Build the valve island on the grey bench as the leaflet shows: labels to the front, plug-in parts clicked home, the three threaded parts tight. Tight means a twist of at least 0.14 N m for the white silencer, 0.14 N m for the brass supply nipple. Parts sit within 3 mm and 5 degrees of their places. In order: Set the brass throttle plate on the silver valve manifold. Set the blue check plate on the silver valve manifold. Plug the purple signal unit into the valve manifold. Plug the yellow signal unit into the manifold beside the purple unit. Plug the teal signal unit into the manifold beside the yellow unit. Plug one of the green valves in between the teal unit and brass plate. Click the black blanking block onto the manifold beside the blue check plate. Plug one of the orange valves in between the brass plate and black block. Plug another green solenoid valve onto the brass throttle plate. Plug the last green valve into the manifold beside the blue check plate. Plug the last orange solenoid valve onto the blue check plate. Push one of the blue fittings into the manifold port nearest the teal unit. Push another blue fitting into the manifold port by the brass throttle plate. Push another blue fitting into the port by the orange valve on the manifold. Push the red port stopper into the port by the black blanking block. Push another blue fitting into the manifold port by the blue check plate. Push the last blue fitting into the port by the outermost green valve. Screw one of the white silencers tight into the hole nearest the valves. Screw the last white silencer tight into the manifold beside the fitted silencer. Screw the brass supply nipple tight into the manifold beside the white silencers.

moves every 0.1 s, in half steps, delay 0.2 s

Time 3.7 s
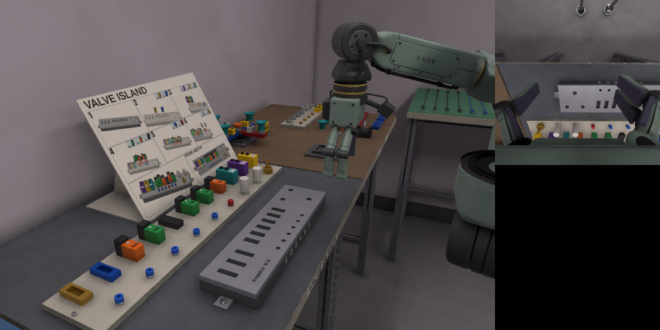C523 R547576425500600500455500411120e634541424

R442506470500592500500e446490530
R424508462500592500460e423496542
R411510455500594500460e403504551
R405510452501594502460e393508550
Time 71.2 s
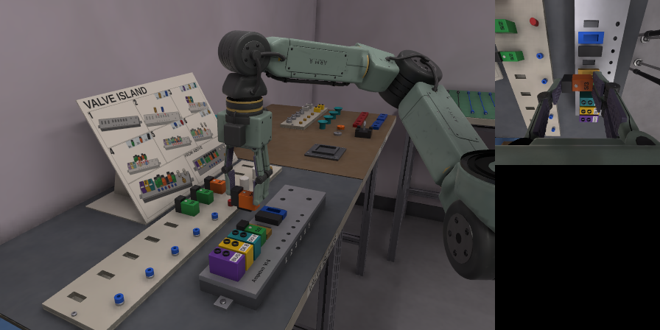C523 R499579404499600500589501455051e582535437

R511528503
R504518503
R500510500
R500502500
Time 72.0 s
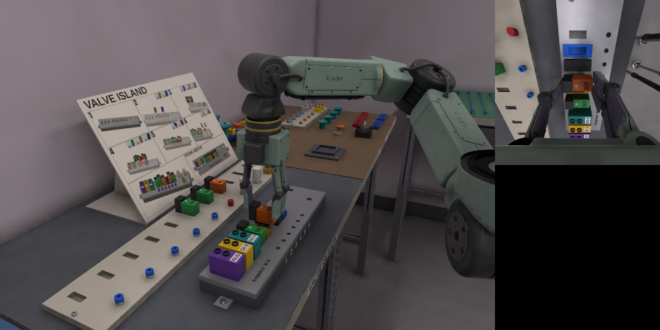C523 R505587406500600500589500455051e589539439

R500514500
R500512500
R500512500
R500516500
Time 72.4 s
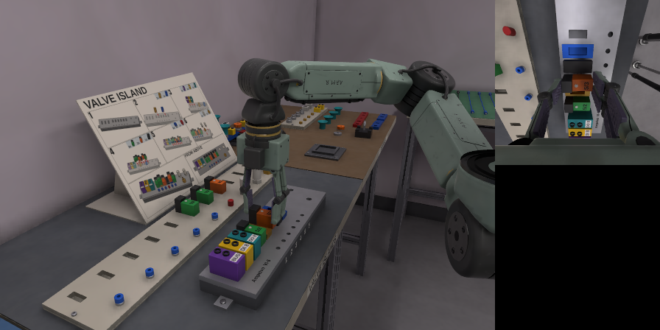C523 R505589406500600500589500455051e589540439

R500520500
R500520500
R500520500
hold
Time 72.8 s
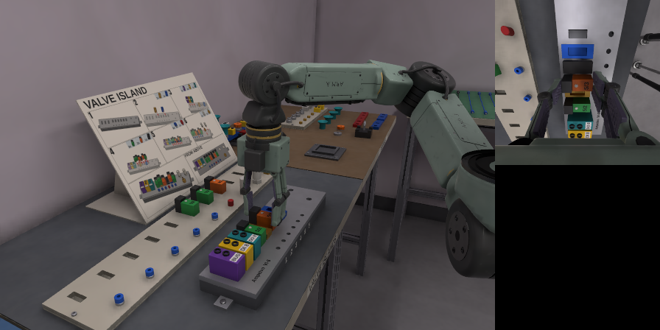C523 R505591406499600500589501455051e589541439

R500506500
R500498500
R500496500
Re496504502
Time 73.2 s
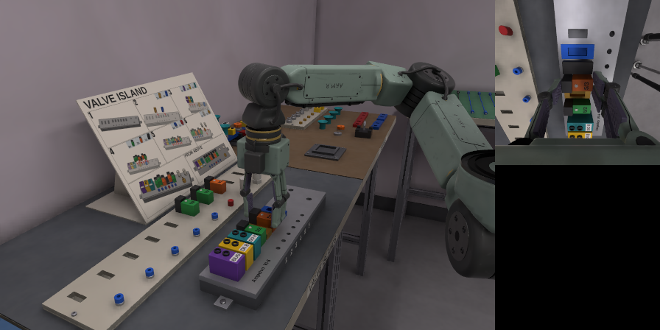C523 R505591406500600500589500455051e589541439

hold
hold
R500496500500500500510
hold
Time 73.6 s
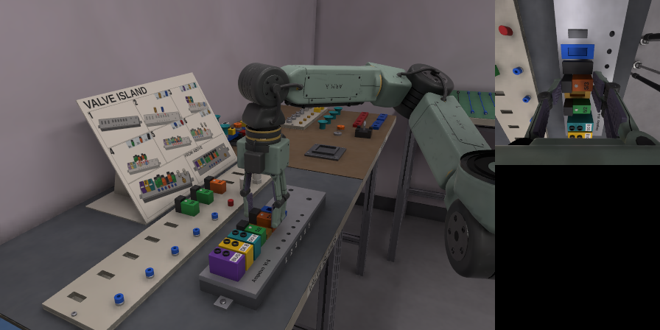C523 R505591406500600500589500455051e589541440

hold
hold
R500498500
R500486500
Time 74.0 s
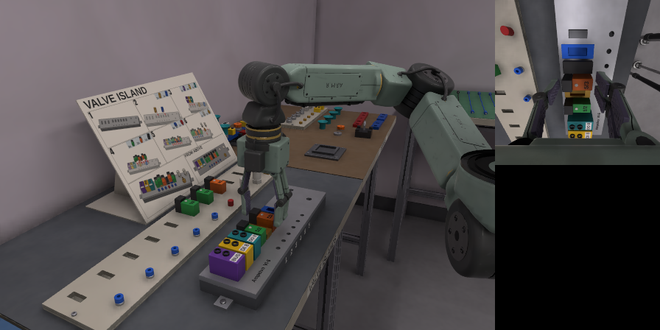C523 R505590406500600500589500455061e589541440

R498472501
R482470510
R462476523500500500505
R440484535
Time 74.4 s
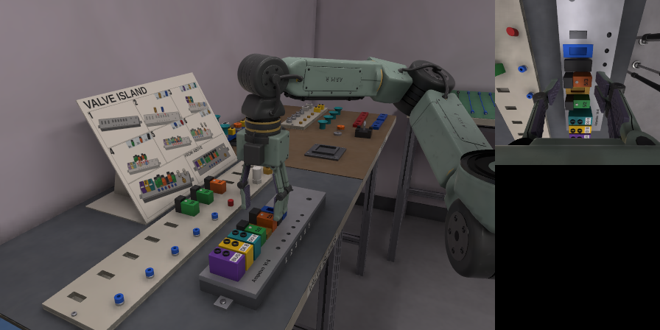C523 R505586406500600500589500455061e588540439

R424490544
R417496548e432506496
R414500552e426510495
R418506550e427512492
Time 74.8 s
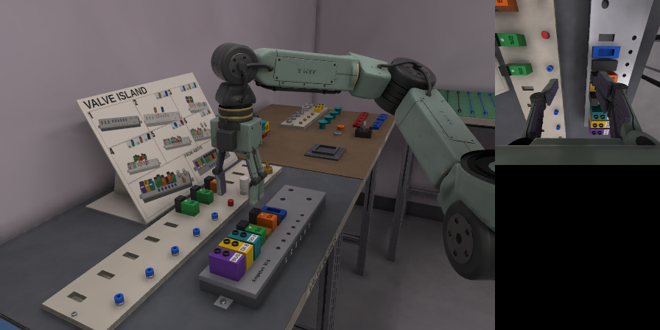C523 R491583414500600499589499455066e579538438

R421508548
R429512541
R440514535
R452516529
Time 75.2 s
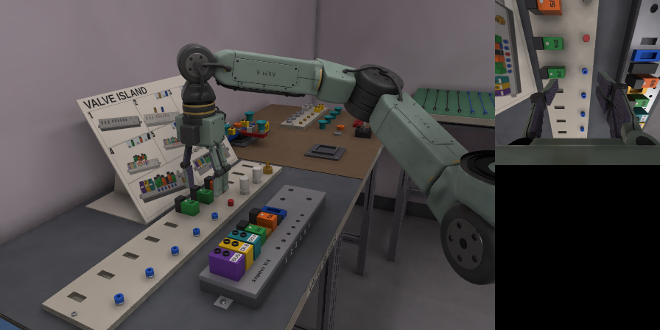C523 R472584426501600499589499455066e559541436

R466518521
R479518512
R491516505
R498508501
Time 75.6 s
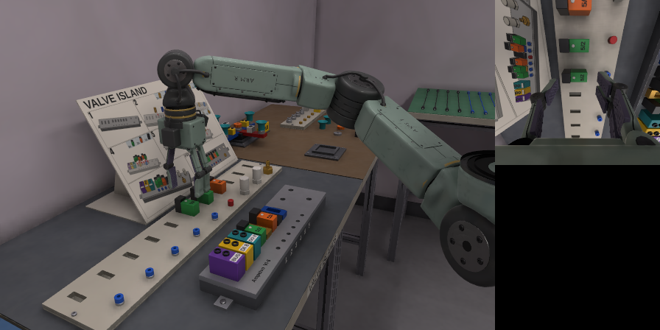C523 R463588430500600499589499455066e552544434

hold
hold
R500514500
R500526500500500500497
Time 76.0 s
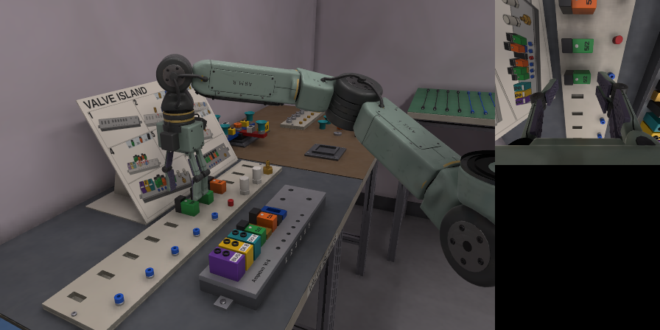C523 R463589431500600500589500455066e552544434

R500530500
R499526498500500500496
R500518500
R500510500
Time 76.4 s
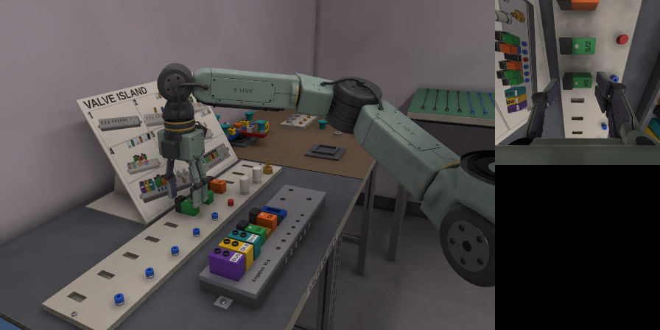C523 R463594430500600500589500455062e553546435

hold
hold
R500500500500500500479
hold
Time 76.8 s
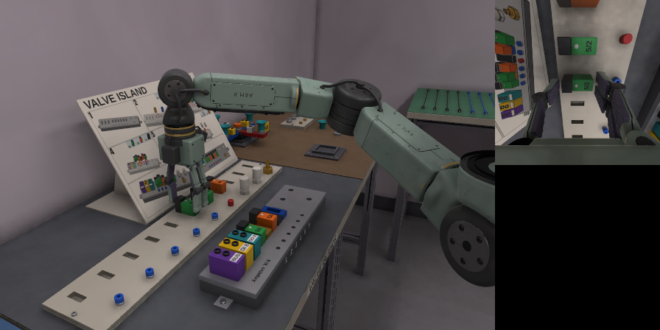C523 R463596430500600500589500455062e553547436

hold
hold
hold
hold
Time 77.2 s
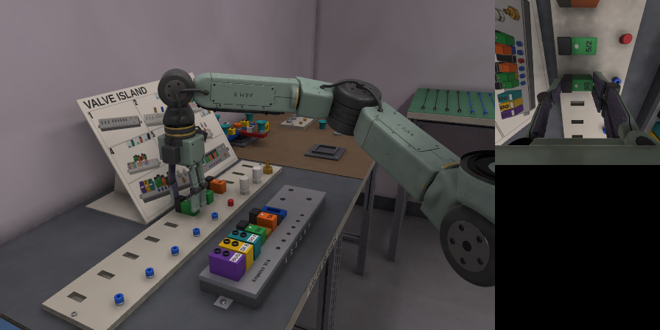C523 R463596430500600500589500455052e553547436

hold
hold
R500482500
R502462499
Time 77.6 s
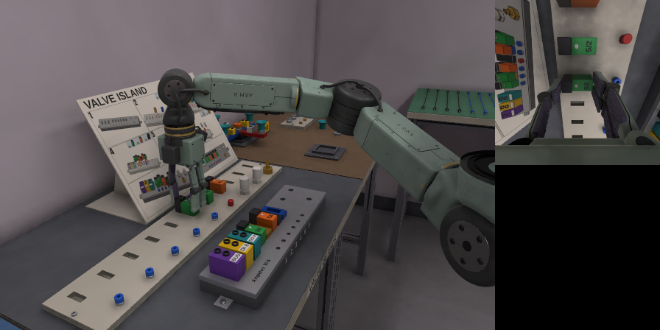C523 R463596430500600500589500455051e553547436

R514448488
R530446476
R553450459
R570458445
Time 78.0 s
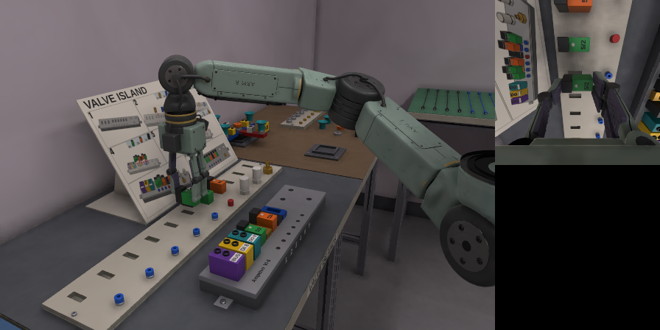C523 R466586428500600500589500455051e555542435

R580466438e562480509
R582474437
R580484438
R578488439
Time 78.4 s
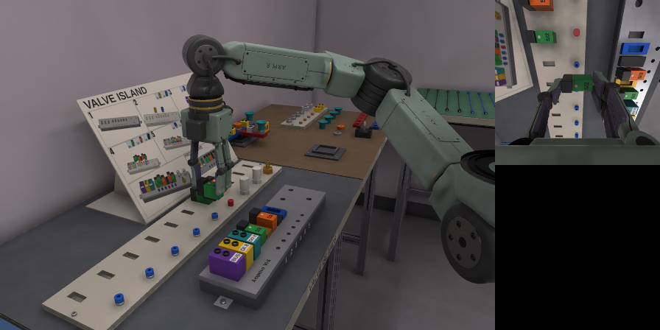C523 R483579415499600501589501455051e569537436

R571494443
R559502454
R544514464e527506503
R530522476e517512506
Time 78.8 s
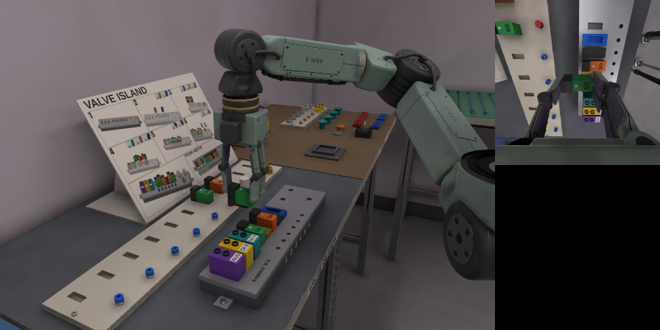C523 R497577404499600501589501455051e579534436

R514522488e507510505
R505518497e504506503
R500510500e498504501
Re498502501
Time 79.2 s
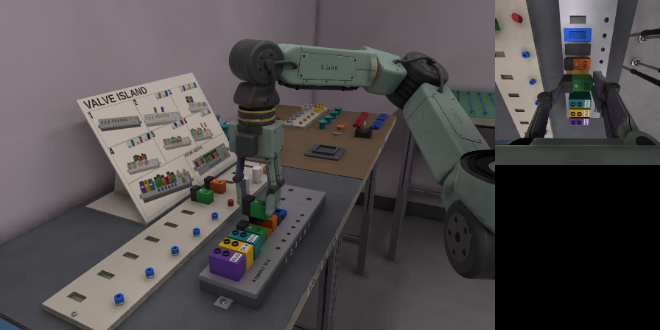C523 R502581400500600500589500455051e583535437

hold
hold
R500508500
R500518500
R500520500
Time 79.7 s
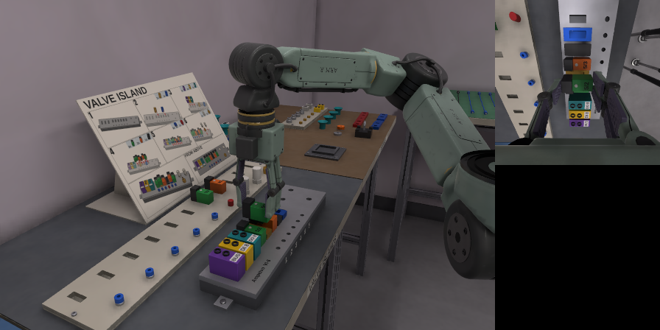C523 R502582400500600500589500455051e583536437

R500516500
R501510502
R501508502
R500512500
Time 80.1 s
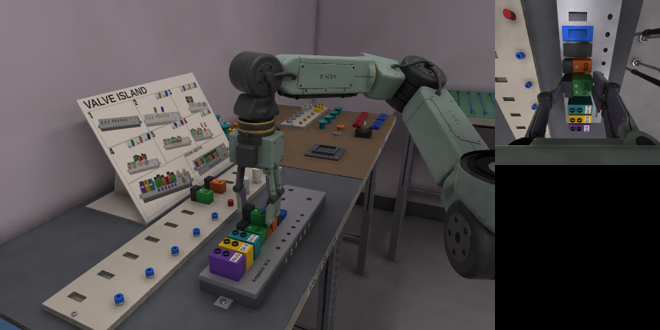C523 R502586400500600500589500455051e583538438

R500516500
R500520500
R500520500
R500520500
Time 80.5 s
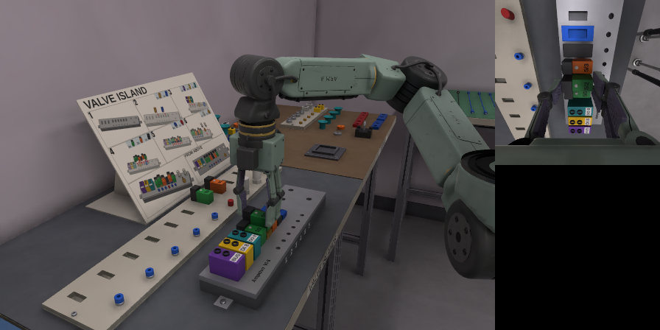C523 R502587400499600500589500455051e584538438

hold
R500508500
R500504500
R500502500
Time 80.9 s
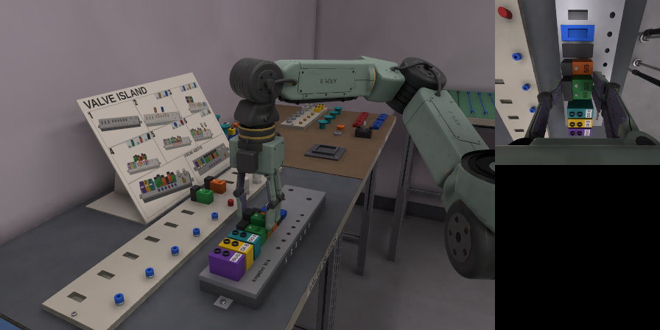C523 R502588400500600500589500455051e583538438

hold
hold
R500502500500500500510
hold
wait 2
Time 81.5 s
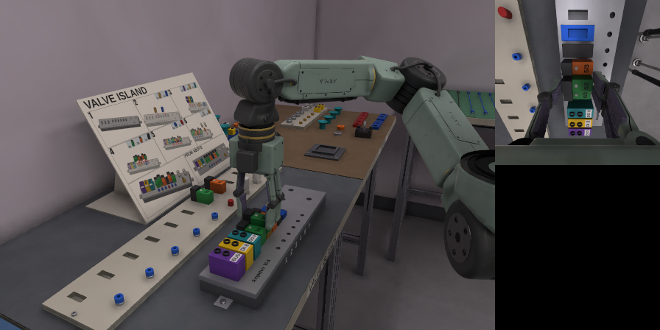C523 R502588400500600500589500455055e584538438

R500490500
R500474500
R494468510
R482470526
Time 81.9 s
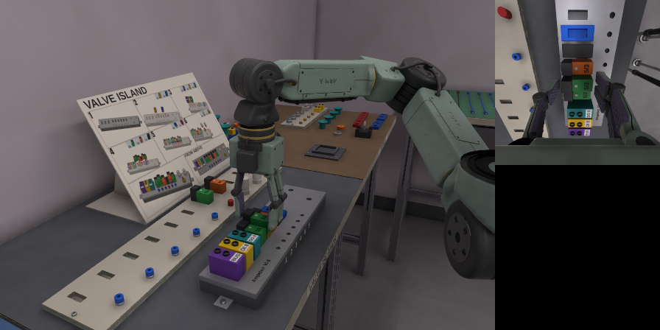C523 R502587400500600500589500455061e584537438

R464480547500500500505e478504501
R451490568e470510503
R440498581e462512502
R437502585e455514502
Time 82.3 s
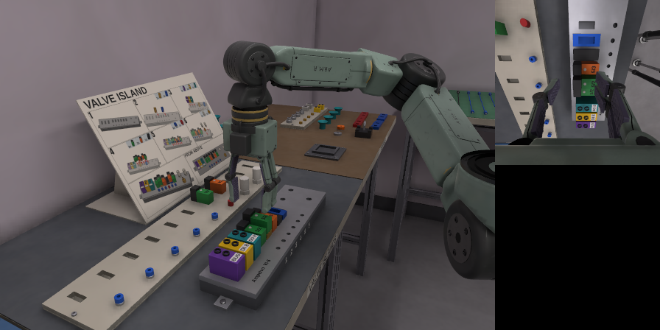C523 R498581406500600500589500455063e581537438

R436508588
R436512588
R441516580
R446518573
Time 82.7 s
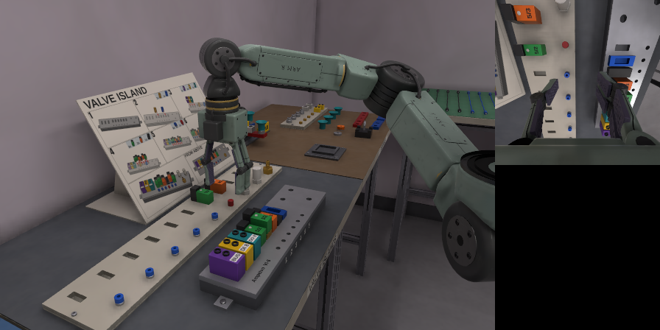C523 R483582426501600499589499455066e569541438

R458518560
R465520549
R476520531
R487520514
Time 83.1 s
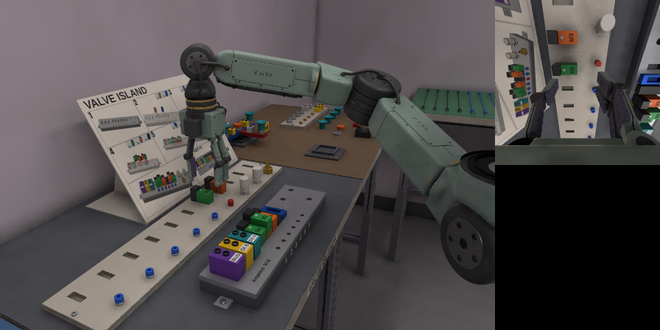C523 R473586441501600499589499455066e560544437

R496514505
R498506501503500501500
hold
hold
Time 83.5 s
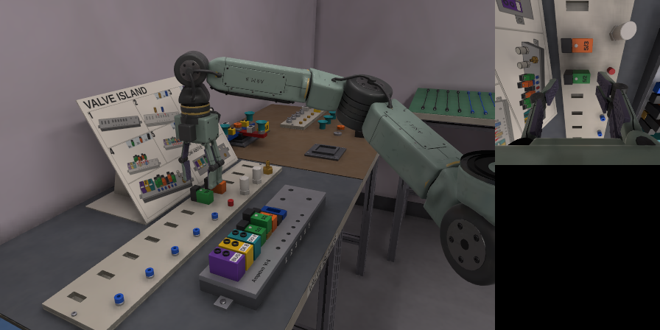C523 R470589444500600500589500455066e558545437

R500512500
R500526500500500500497
R500530500
R500526500
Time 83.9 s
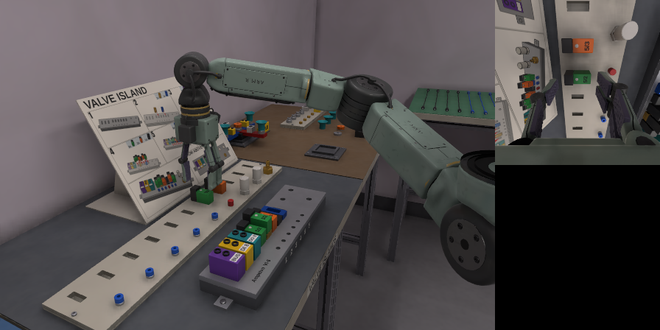C523 R470590444500600501589500455066e559546437

R500518500
R500510500
hold
hold
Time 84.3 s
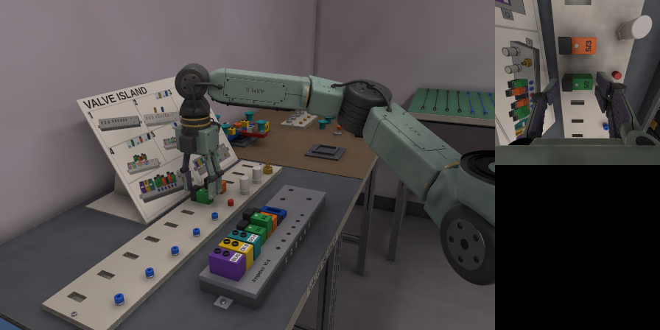C523 R470596444500600500589500455063e559548438

R500500500500500500478
hold
hold
hold
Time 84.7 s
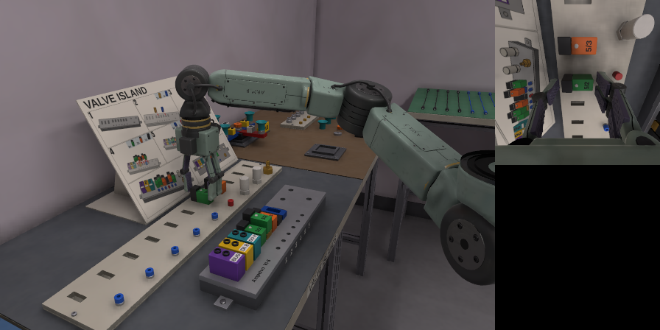C523 R470596444500600500589500455062e559548438

hold
hold
hold
hold
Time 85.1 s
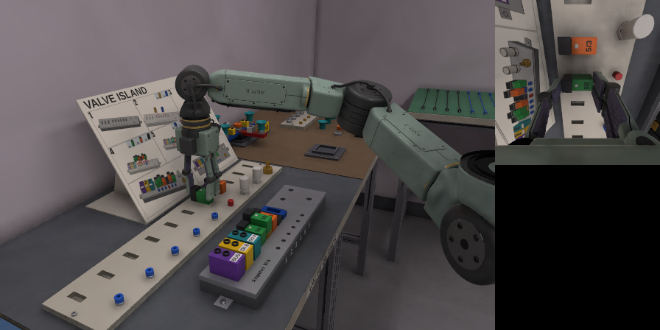C523 R470596444500600500589500455051e559548438

hold
hold
R500482500
R502464499
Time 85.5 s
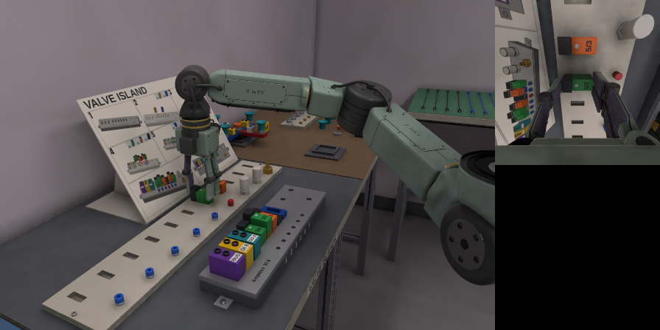C523 R470596444500600500589500455051e559548438

R515452494
R533450484
R556454474
R578462464e574484510
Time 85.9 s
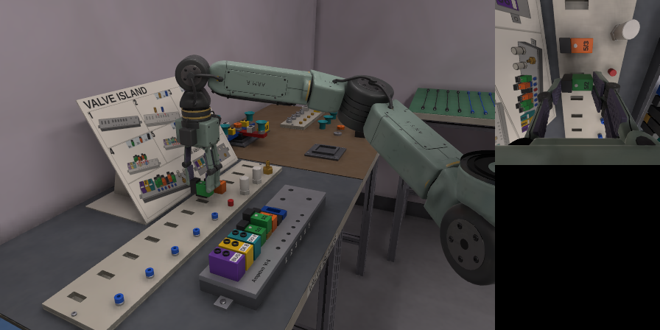C523 R472588443500600501589500455051e562544437

R589474458
R592484456
R594492455
R591498457
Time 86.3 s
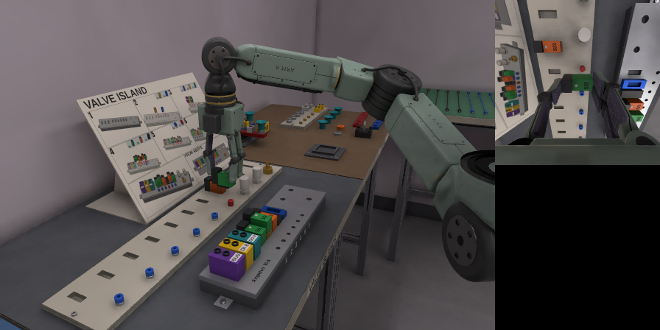C523 R489581435499600501589501455051e580540439

R579508461
R569516467
R551524477
R533526484
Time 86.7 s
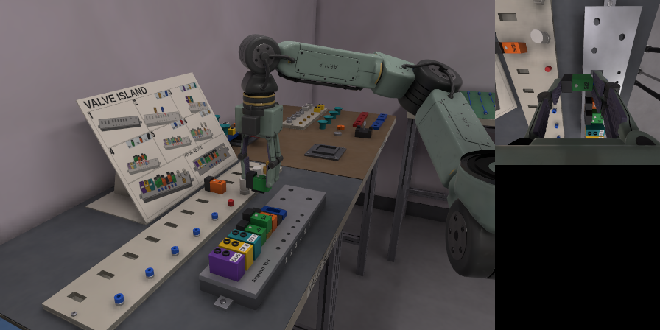C523 R506581427499600501589501455051e594540438

R518524490e515520506
R507518496e506516506
R500510500
R500504500
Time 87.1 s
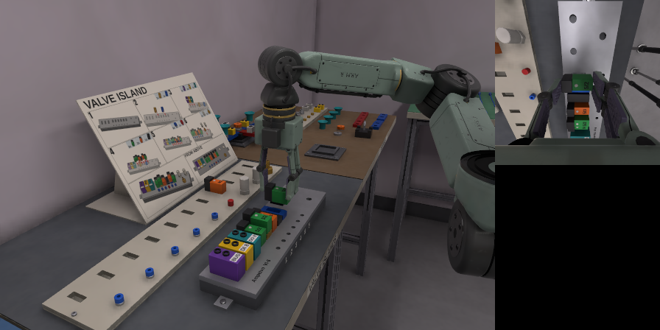C523 R514586423500600501589500455051e601543439

hold
hold
R500504500
R500510500
